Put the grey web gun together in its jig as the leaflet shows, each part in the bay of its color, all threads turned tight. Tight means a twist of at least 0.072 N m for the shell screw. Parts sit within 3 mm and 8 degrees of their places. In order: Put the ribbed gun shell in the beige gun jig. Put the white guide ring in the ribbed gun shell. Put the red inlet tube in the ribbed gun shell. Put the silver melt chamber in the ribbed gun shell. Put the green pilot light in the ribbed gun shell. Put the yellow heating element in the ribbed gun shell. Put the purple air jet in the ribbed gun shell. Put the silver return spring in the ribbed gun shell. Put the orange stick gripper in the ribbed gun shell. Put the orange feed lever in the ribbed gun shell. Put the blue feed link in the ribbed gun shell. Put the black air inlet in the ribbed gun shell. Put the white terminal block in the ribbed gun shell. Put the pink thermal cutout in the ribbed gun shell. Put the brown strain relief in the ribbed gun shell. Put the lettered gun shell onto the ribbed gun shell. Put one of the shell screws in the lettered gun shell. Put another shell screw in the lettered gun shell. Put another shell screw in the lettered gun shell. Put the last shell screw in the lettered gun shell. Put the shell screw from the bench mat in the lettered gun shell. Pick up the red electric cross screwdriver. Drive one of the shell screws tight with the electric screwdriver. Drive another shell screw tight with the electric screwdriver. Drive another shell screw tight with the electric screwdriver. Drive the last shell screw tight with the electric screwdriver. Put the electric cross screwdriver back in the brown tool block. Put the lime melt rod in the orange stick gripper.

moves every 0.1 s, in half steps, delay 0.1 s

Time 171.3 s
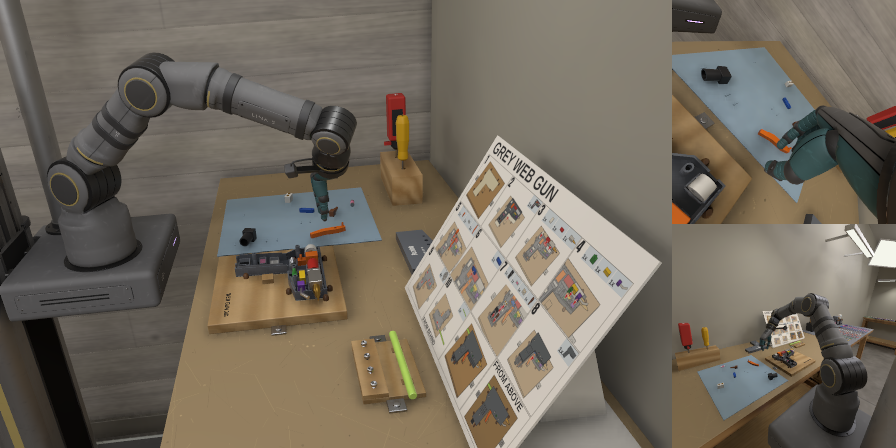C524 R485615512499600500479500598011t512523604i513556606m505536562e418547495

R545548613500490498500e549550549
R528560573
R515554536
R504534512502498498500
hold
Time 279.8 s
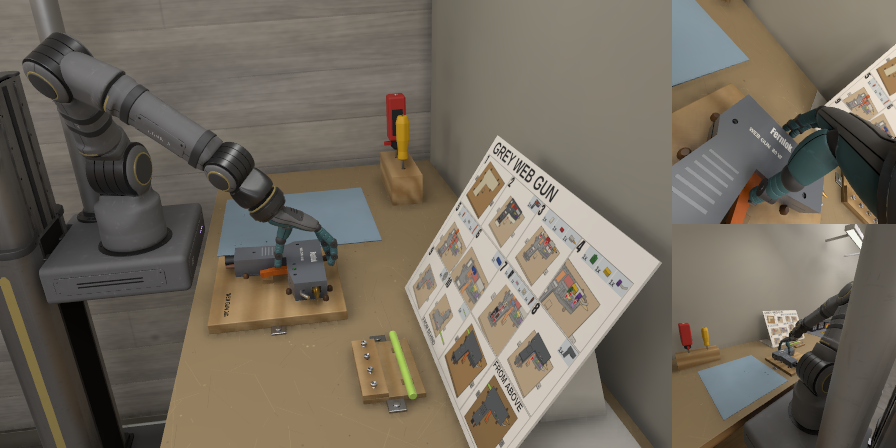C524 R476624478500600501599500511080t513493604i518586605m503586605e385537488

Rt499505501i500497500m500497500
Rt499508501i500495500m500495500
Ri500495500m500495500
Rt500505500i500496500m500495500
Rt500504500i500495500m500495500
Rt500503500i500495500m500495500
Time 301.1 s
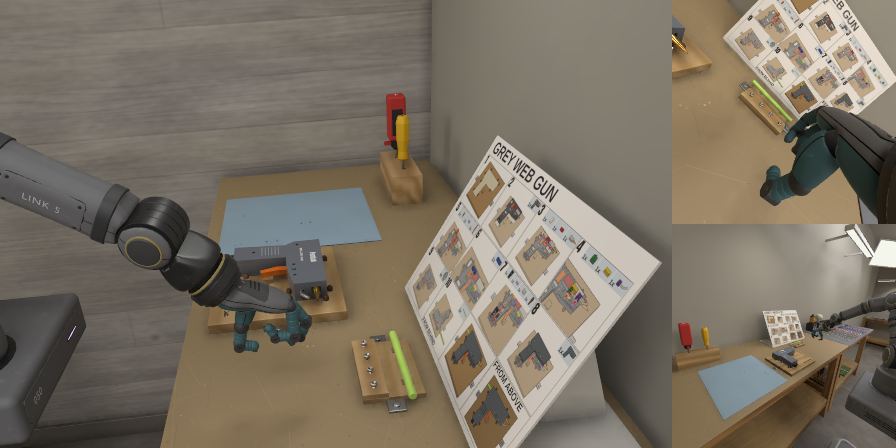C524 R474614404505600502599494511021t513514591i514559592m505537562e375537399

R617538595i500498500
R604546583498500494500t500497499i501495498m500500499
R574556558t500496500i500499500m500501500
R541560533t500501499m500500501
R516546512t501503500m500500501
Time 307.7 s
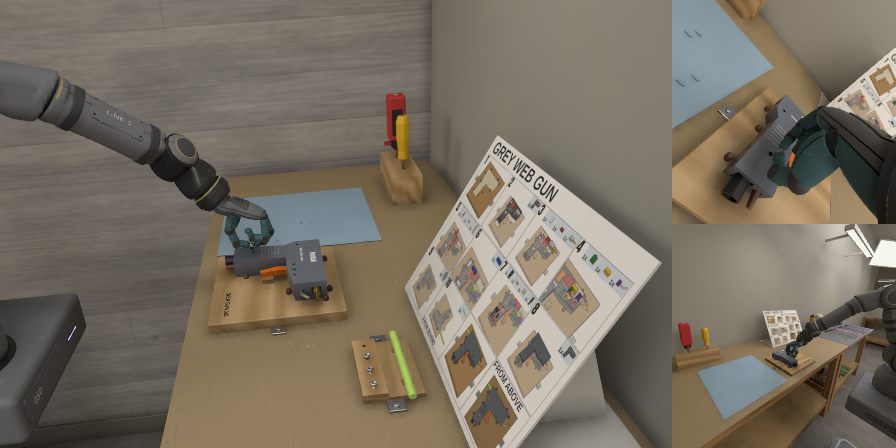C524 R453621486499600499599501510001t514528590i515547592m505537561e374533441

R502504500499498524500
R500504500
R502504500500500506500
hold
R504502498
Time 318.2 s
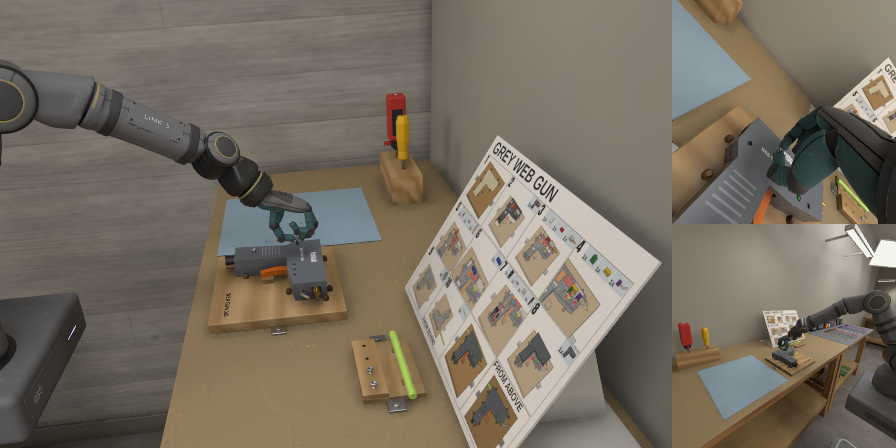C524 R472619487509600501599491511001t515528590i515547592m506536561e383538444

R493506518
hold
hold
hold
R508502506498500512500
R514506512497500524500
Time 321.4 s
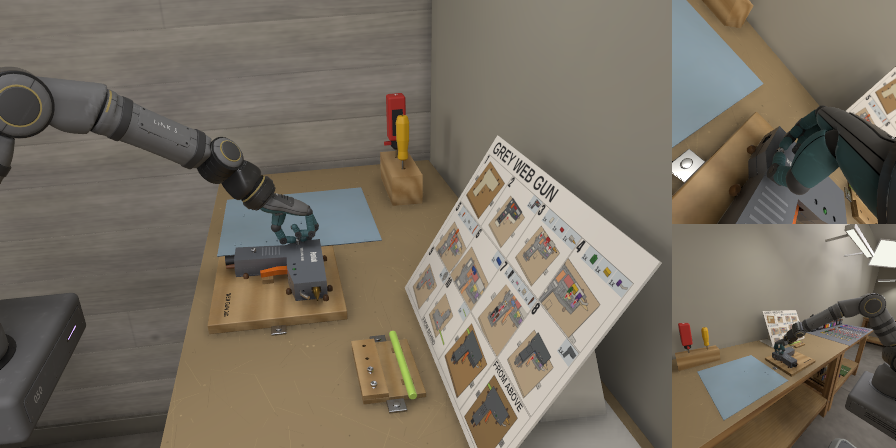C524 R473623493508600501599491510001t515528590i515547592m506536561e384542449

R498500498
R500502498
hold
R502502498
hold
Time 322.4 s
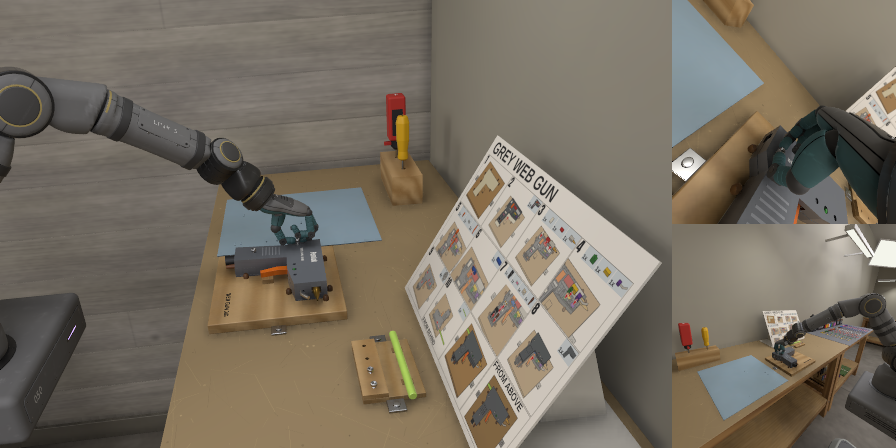C524 R473623492508600501599492510001t515528590i515547592m506536561e384542450

hold
hold
R502500496
hold
R502502496
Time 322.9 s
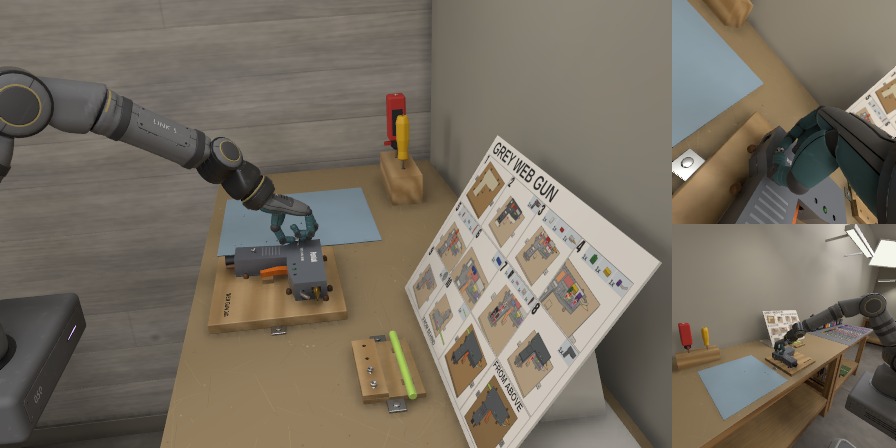C524 R473623492508600501599492510001t515528590i515547592m506536561e384541449

R502502498
R502500500
R502500502
hold
R500500502
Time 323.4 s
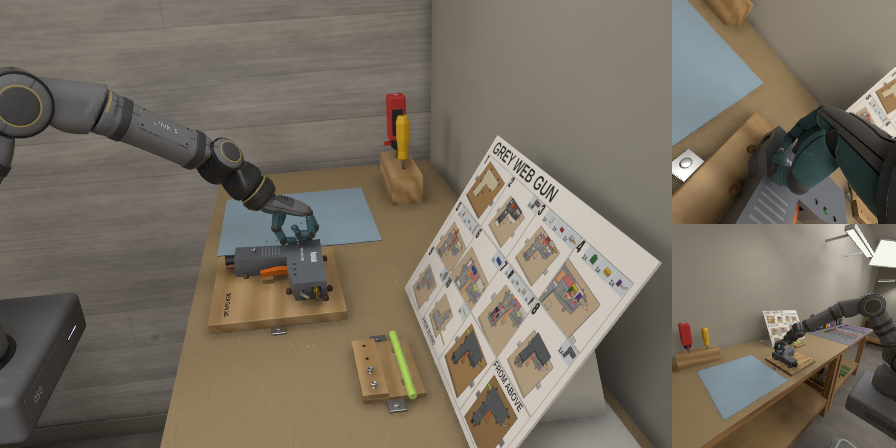C524 R473623492508600501599492510001t515528590i515547592m506536561e385542450

R498500502
R496500500
hold
R498500496
R500500494
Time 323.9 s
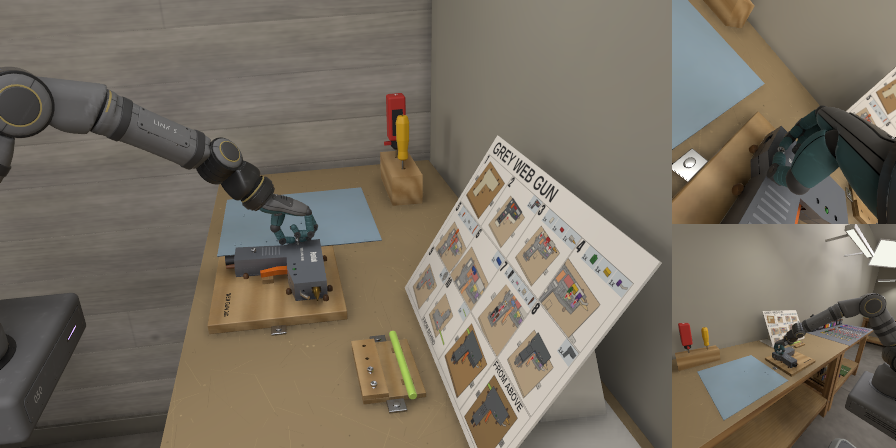C524 R472623493508600501599492510001t515528590i515547592m506536561e384542450

hold
R502500494
hold
R502500498
R502502500
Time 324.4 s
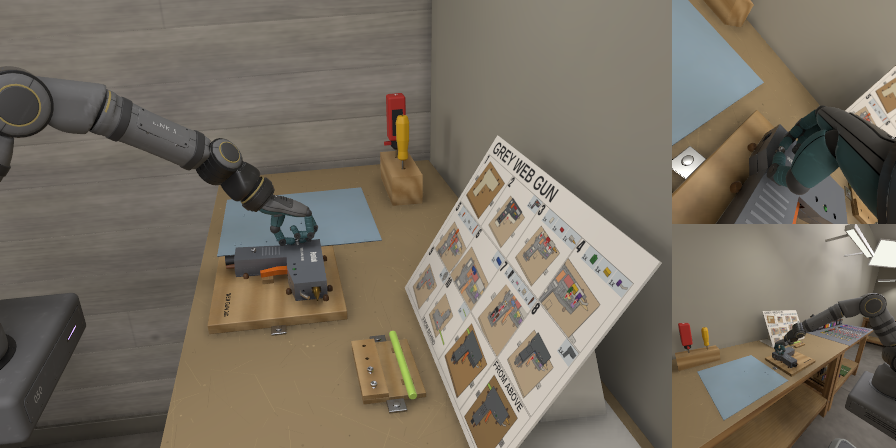C524 R472623492508600501599492510001t515528590i515547592m506536561e384541450

R502502502
hold
hold
hold
Rt499500500
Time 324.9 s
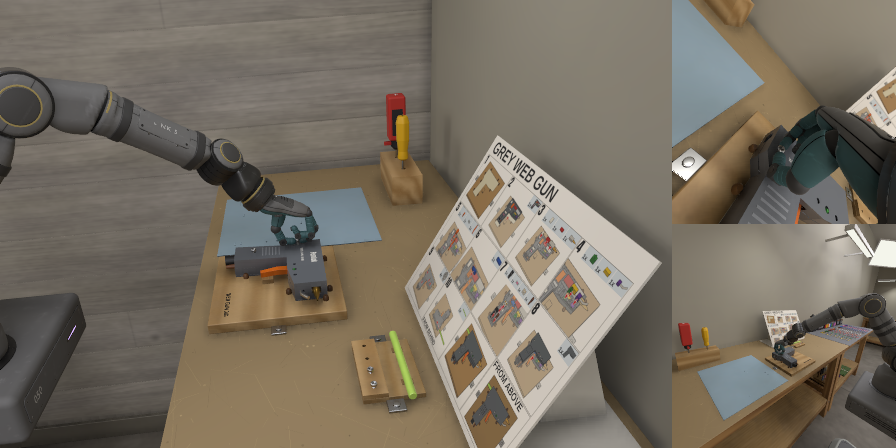C524 R473624493508600501599492510001t515528590i515547592m506536561e384542450

Rt499500500i500499500
Rt500499500i500501500
Rt501499500i500502500
Rt501498500i500503500
Rt500497500i499503500
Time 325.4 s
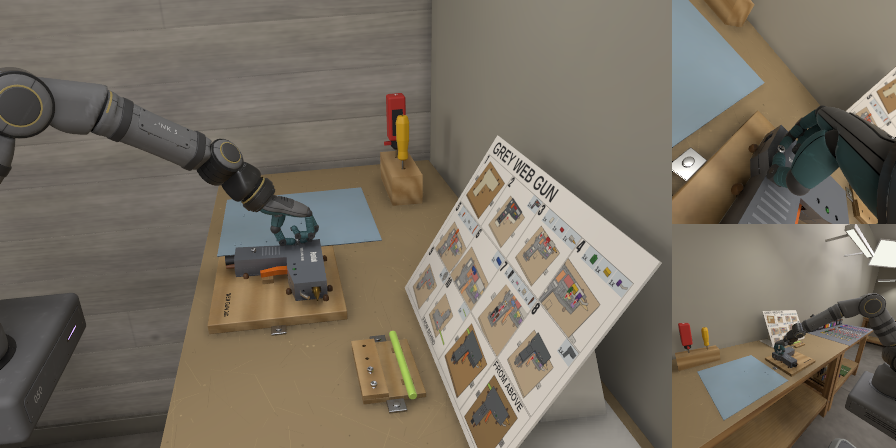C524 R473624493508600501599492510002t515527590i515548592m506536561e384542450

Rt500498500i499504500m500500501
Rt500500501
R502496496t500501500
R506482484m500500501
R511468466
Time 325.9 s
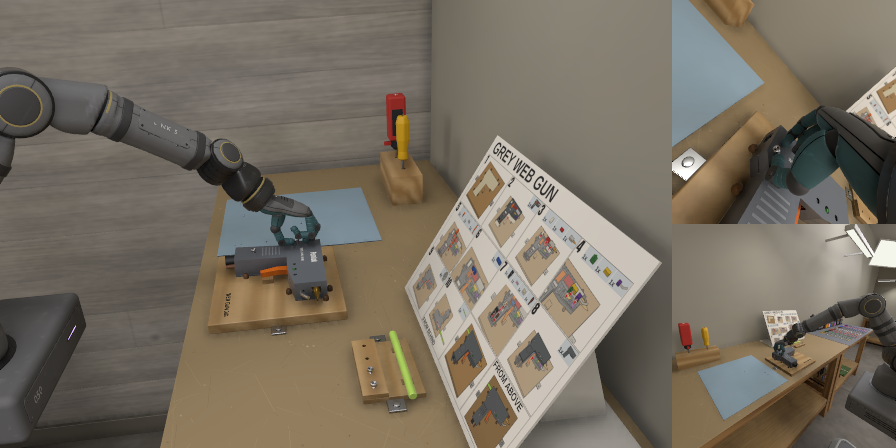C524 R473623492508600501599492510006t515526590i515552592m506536561e384542450

R524462429
R535466397t500498500i500502499
R546472373500500498500
R548476363
R550480359
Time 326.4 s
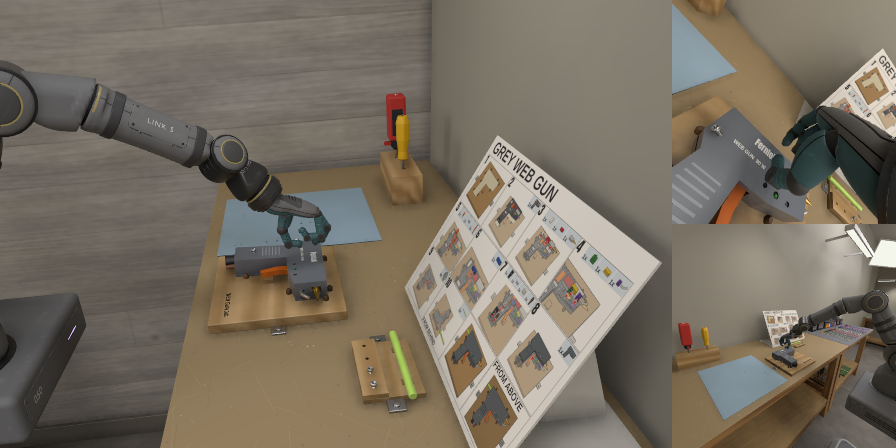C524 R479617475509600501599491510008t515525590i515554591m506536562e385538441

R550484357
R550490357
R550498357
R550506357500498498500
R550512357
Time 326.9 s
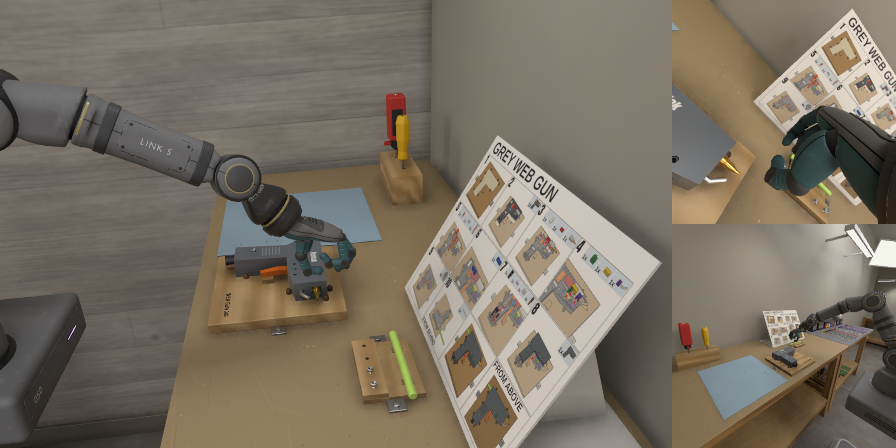C524 R488615448509600501599491510008t515525590i515554591m506536562e388538426

R550518357
R548522359
R544530371
R537538389
R526546425
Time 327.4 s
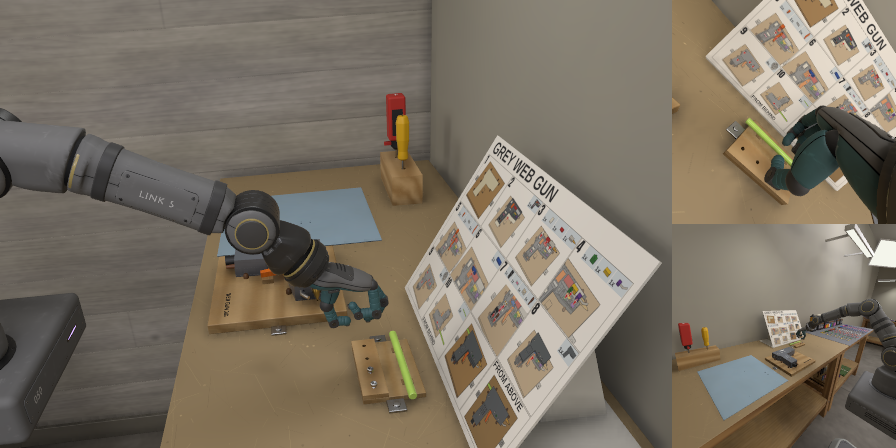C524 R499619417510600501599490511008t515524590i515554591m506536562e395547408

R513552458
R506538484500502498500
hold
hold
R500502500500500500500
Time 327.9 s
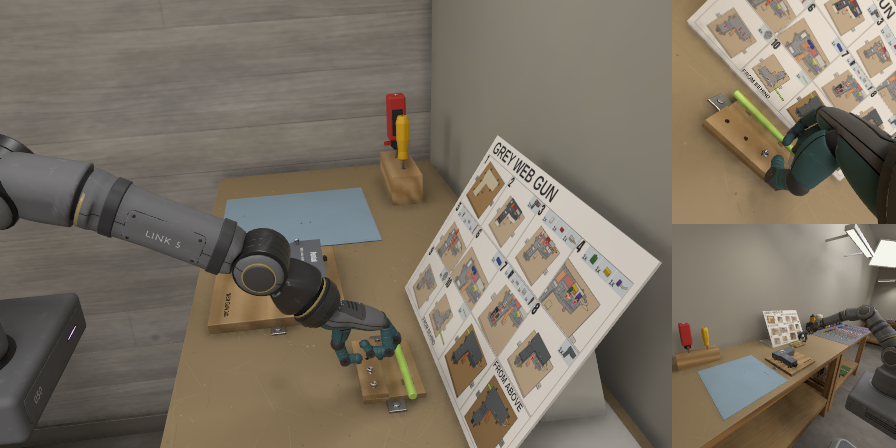C524 R501627409510599501599489511008t515524590i515554591m506536562e398554402

R500500500
hold
R500506502
R504516508
R504528510
R504532508
R502528504
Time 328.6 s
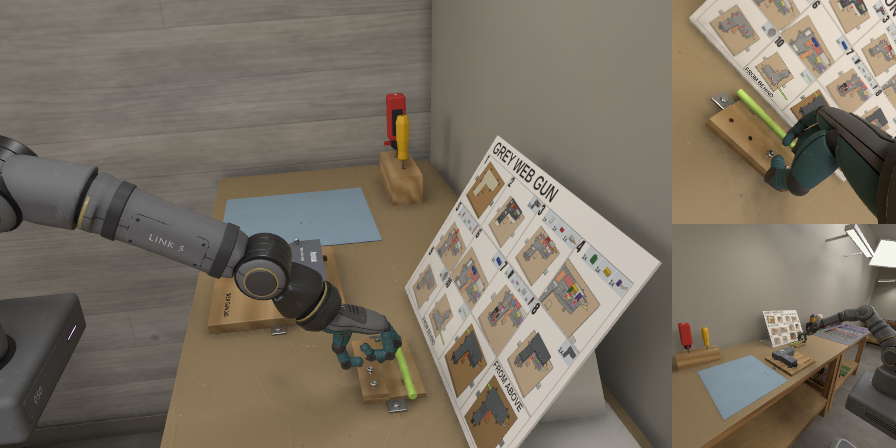C524 R502629410510599501599490511008t515524590i515554591m506536562e399555403

R500518502
Rt500505500i501496500
R500504500
Ri500496501
Ri500496501
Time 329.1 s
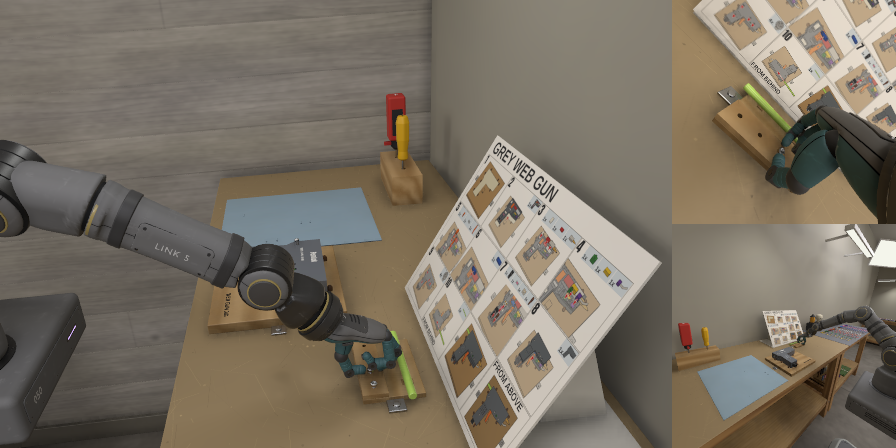C524 R502633411510599501599490511004t515528590i515552591m506536562e401556403

Ri500495500
Ri501495500
Rt500498500i500499499
Rm500500499
hold
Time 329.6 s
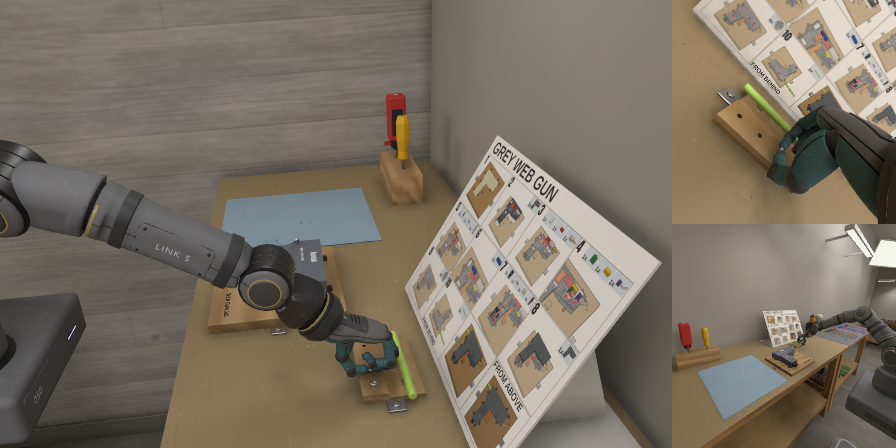C524 R502633411511599501599489511000t515529590i516547592m506536562e401556403

hold
R500492500t500499501i500499500
R500484500
R500476500t500500501m500500499
R500474500i500499500
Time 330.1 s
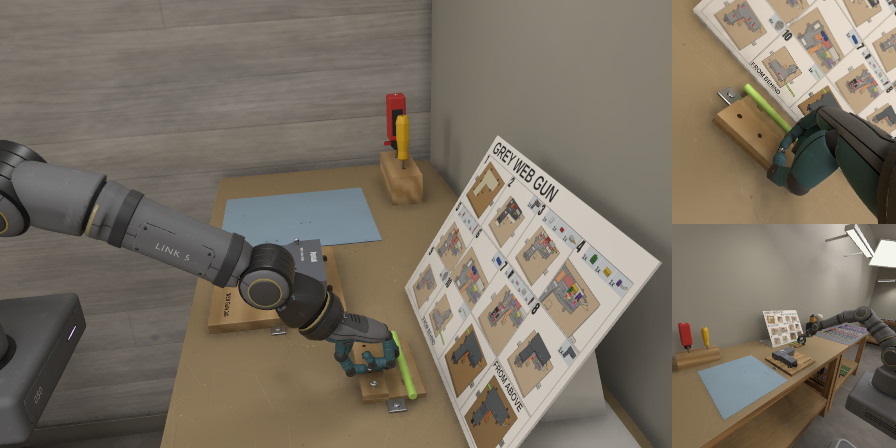C524 R502633411510599501599490511002t515528590i515548591m506536561e400556403

R500474500e492494492
R500476500i500499500e492496492
R500482498e494498494
Rt500501500e498498498
hold
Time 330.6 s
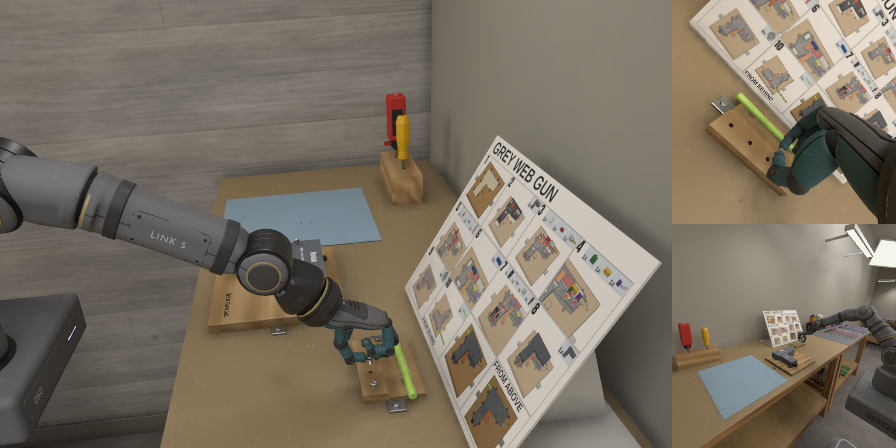C524 R502628411510599501599490511001t515528590i515547592m506536560e399555402

hold
Ri500498499
hold
R500486500
R498462502i500499500
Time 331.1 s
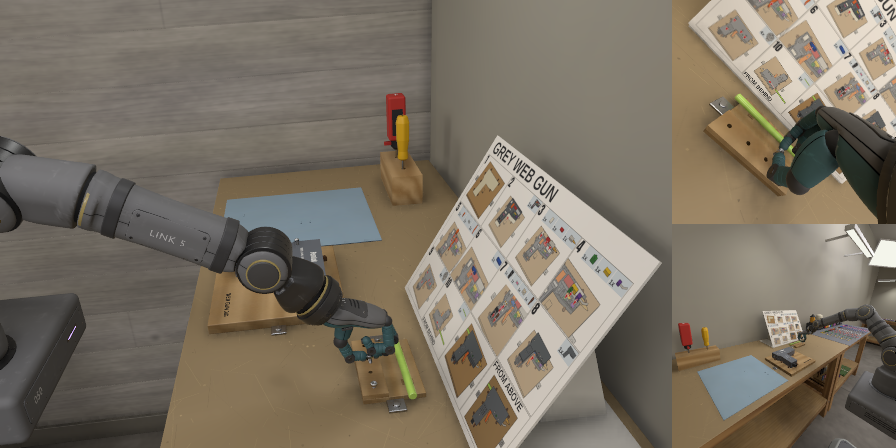C524 R502627411510599501599490511001t515528591i515547592m506536560e399554402

R491444520
R473444551
R458454581
R449462599
R443470608500500502500
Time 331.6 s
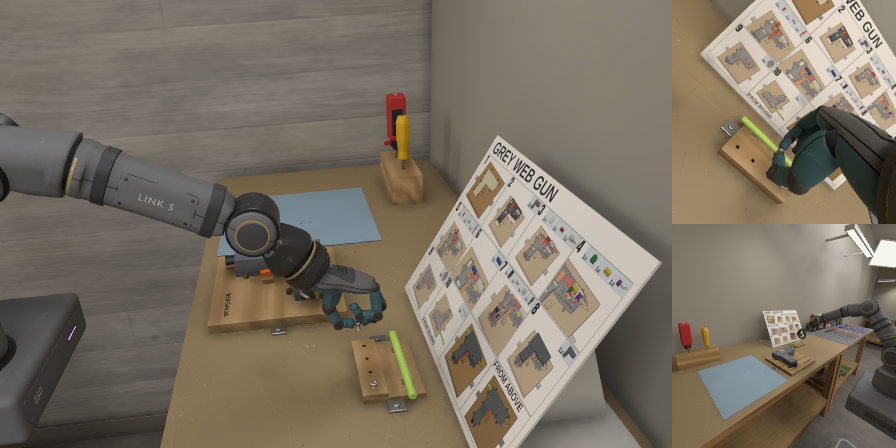C524 R498618420511599501599489511001t515528591i515547592m506536560e395548406

R441478612
R441486614
R441494616
R441502614500498502500
R439510614
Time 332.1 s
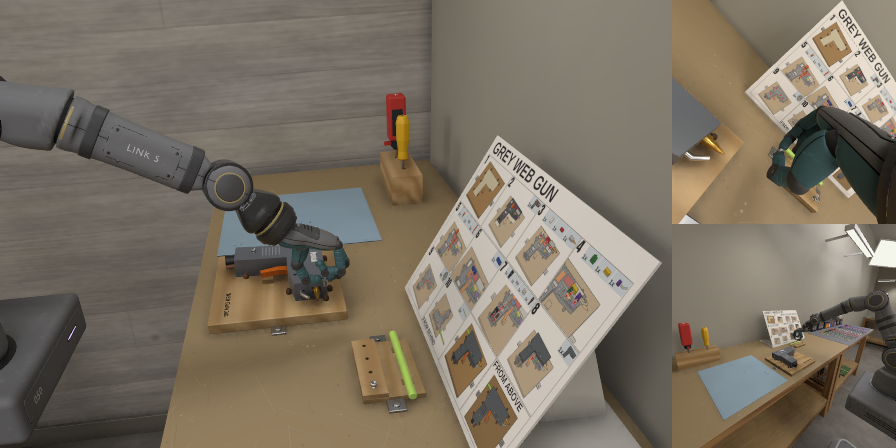C524 R486614443510599501599490511001t515528591i515547592m506536560e387537421

R441518612
R441524612500500502500
R447524602
R456524583
R472518557
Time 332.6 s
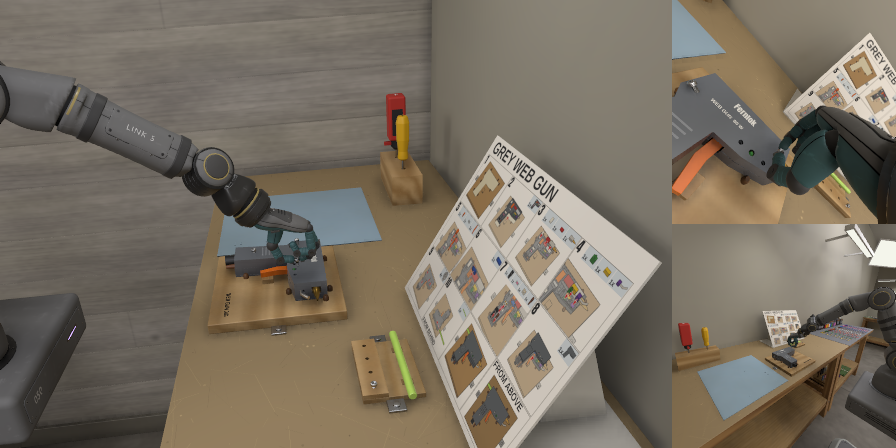C524 R474618466509600501599491511001t515528591i515547592m506536560e381535435

hold
R494504510
hold
hold
hold
R508502506498500512500
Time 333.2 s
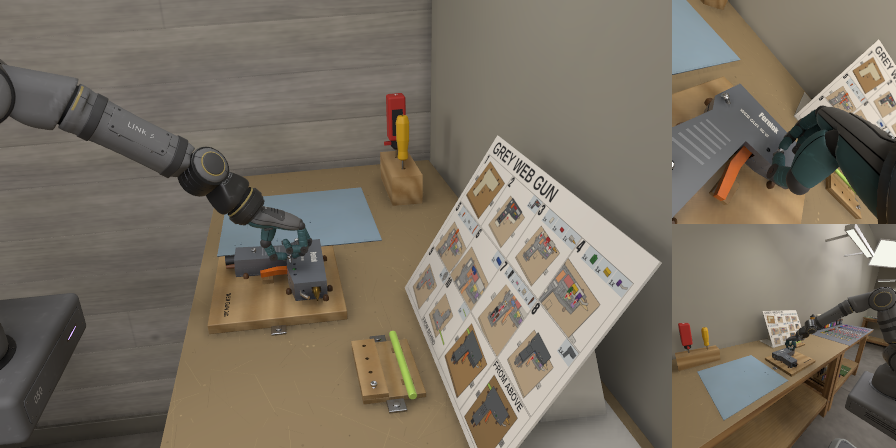C524 R471620472509600501599491511001t515528591i515547592m506536560e379535439

R514506512497500524500
R514508512495500534500
R510508508497500538500
R506506504497500532500
R502504500499500522500
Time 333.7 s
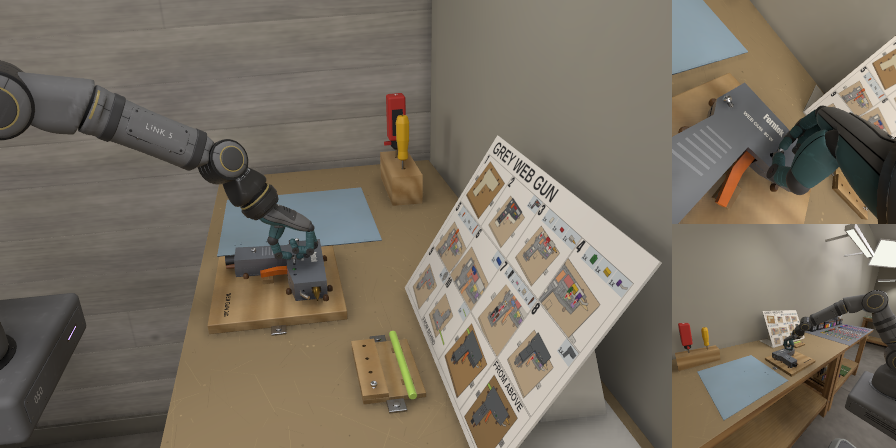C524 R472621473493600499599507511001t515528591i515547592m506536560e386539437

R502504500500500512500
hold
R502504500500500502500
R504502500
R502502498500500494500
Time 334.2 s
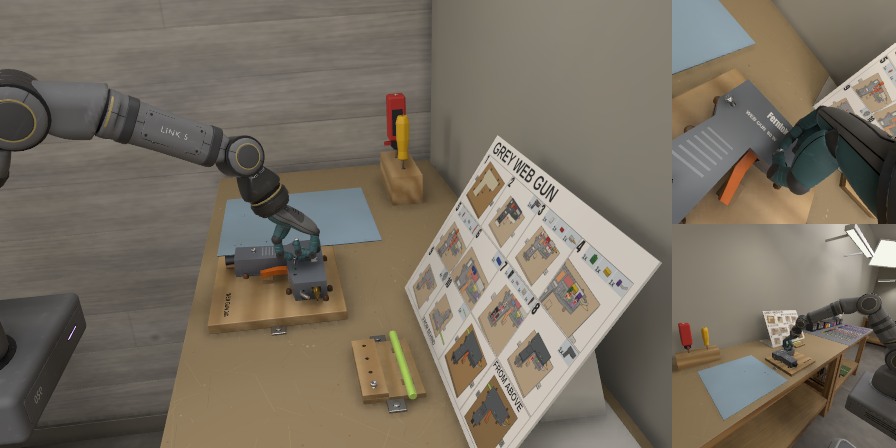C524 R472622474483598498598517511001t515528591i515547592m506536560e390541436

R502500498502500486500i500499499
R498500498503500476500
R496500498503500468500
R494500498503500466500t500502499
R492500498503500468500t500501500
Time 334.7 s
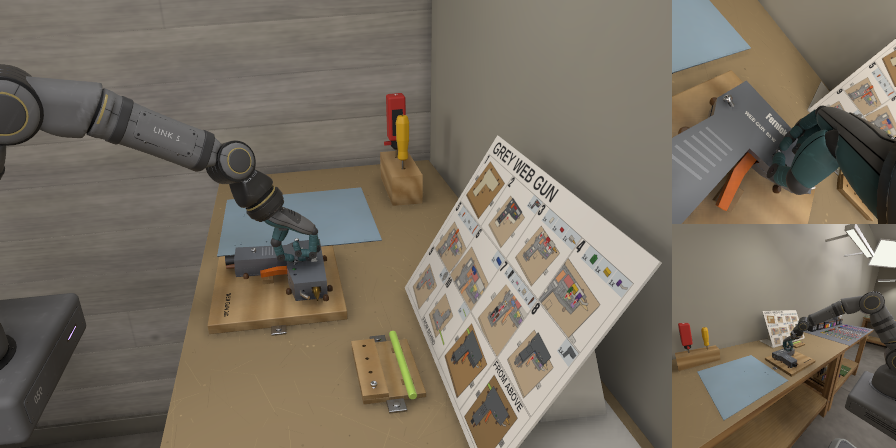C524 R473623474494600499599506511000t515528591i516546591m506536560e387539438

R494498498503500478500
hold
Ri500499500
hold
hold
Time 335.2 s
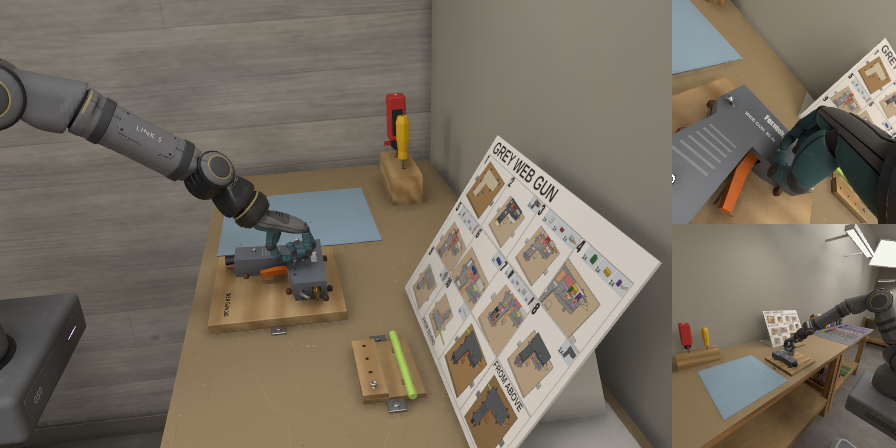C524 R472623474509600501599491511000t515529590i516546591m506536560e381537442

hold
R502502498
hold
R502502500
hold
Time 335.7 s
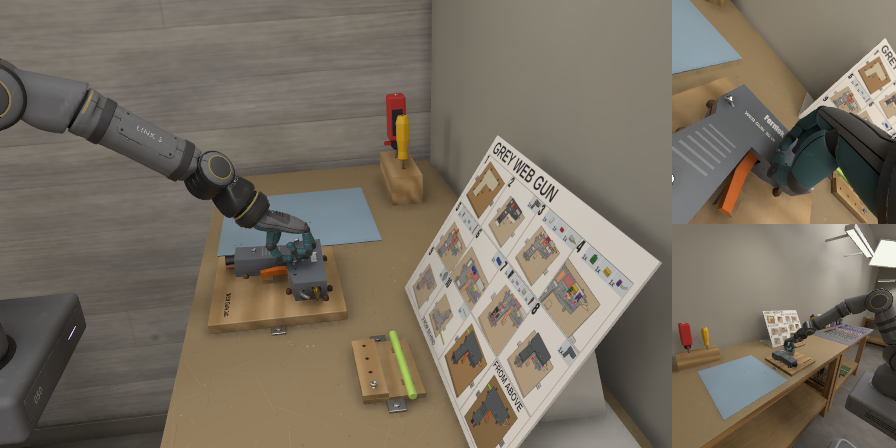C524 R473623474509600501599491511000t515529591i516546591m506536560e381537442

R498502502
R498502500
R498502498
R500502496
hold
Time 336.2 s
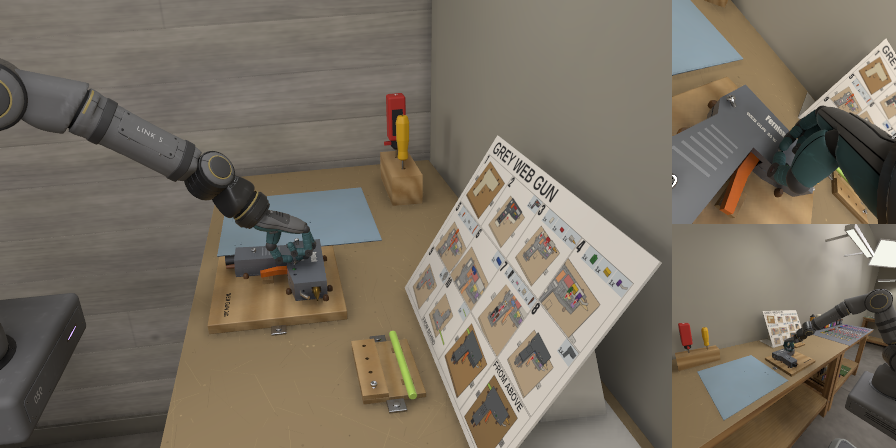C524 R472623474509600501599491511000t515529591i516546591m506536560e381537442

R502504496
hold
hold
hold
Ri500500501
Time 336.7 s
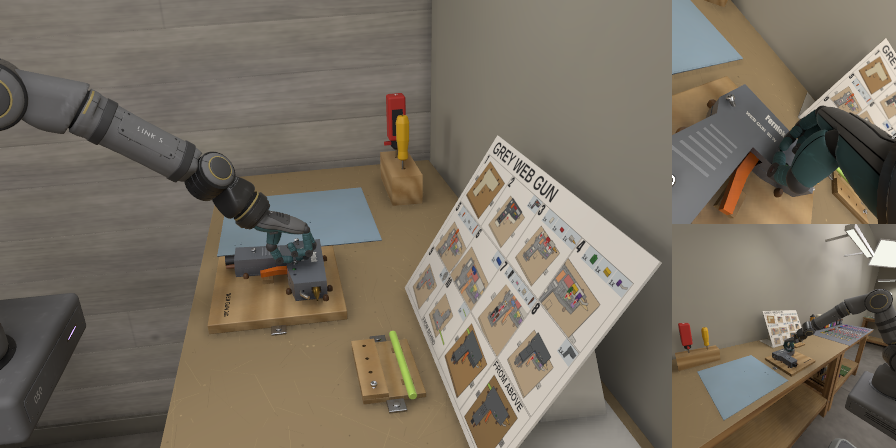C524 R473623474509600501599491511000t515529591i516546591m506536560e382537442

Rt500499500i500503501m500500501
Rt500497500i499506501m500500502
R500502498i499507501
Ri499507501
hold
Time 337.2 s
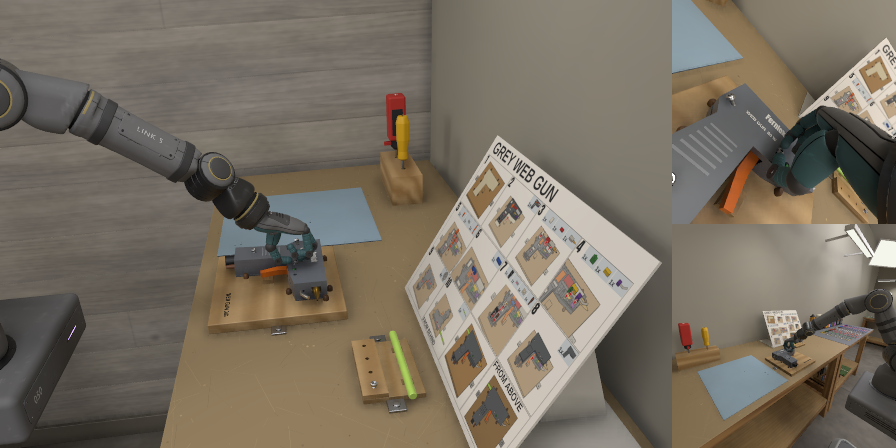C524 R472623474509600501599491511003t515527590i515550591m506536562e382537442

Ri500501500
hold
R504490490
R509476476
R522464445
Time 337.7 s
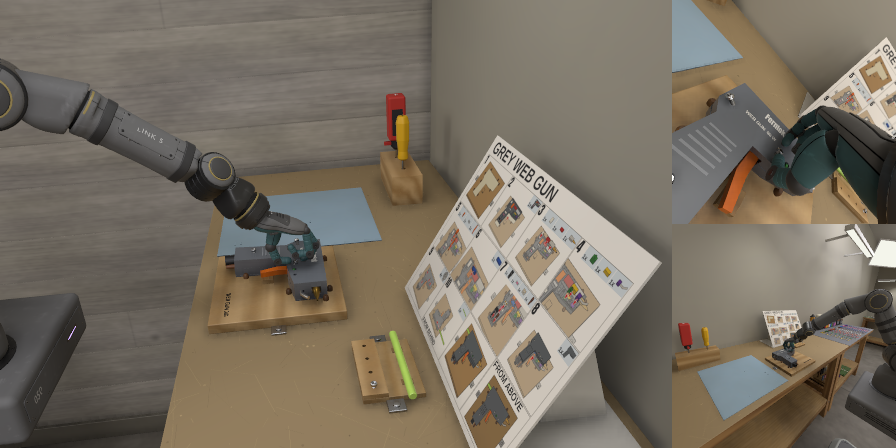C524 R473623473509600501599491511006t515526591i515553592m506536562e382537442

R538462411
R551468381t500498500i500501500
R556472364
R558478358t500499500
R558484358
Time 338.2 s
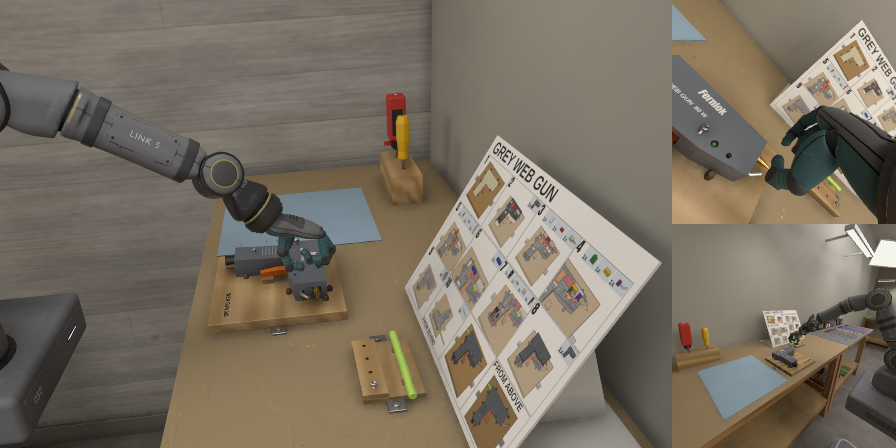C524 R481616453509600501599491511008t515525590i515554592m506536562e384536430

R560494356500498498500
R560502356e533538405
R560512356502500498500
R558520356
R554528362
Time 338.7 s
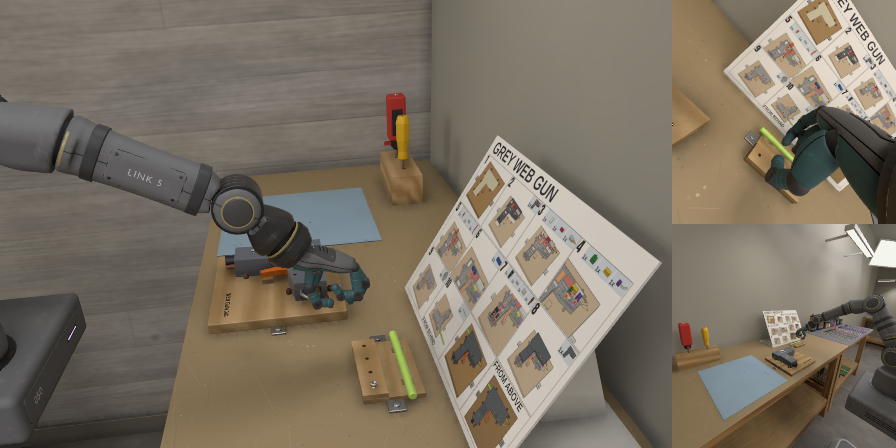C524 R492616426509600501599491512008t515525590i515554592m506536562e390542412

R551536377500500498500
R539544405
R524554441
R511548472
hold
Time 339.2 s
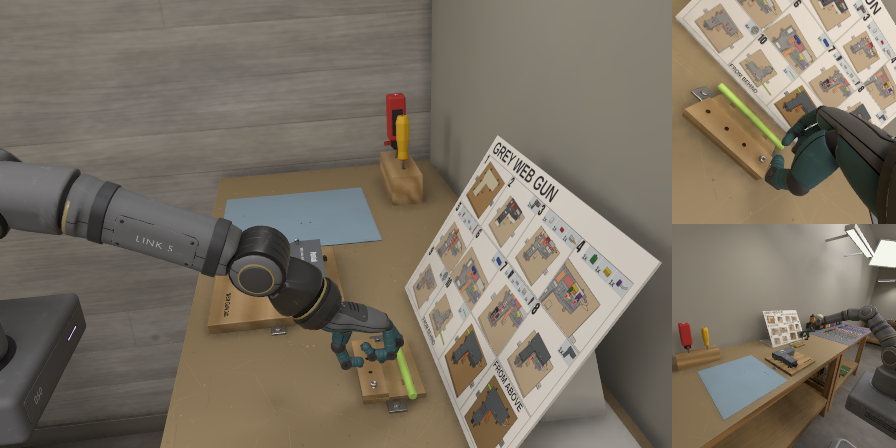C524 R502625402510600501599490511008t515525590i515554592m506536562e397555398

R500512498
hold
hold
hold
R502512506
R506522510
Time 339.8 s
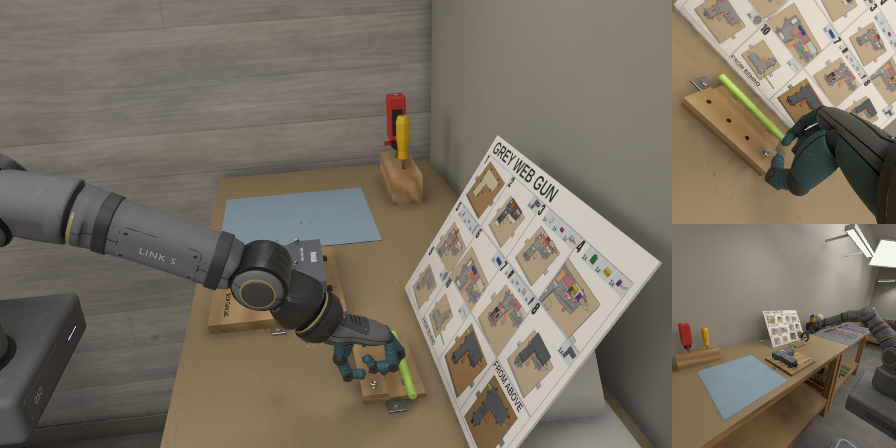C524 R502627402510599501599490511008t515525590i515554592m506536562e398557397

R506532510
R504532506
R500522504
R500512502500502498500t500503500i500497500
R500504500t500505500i500495500
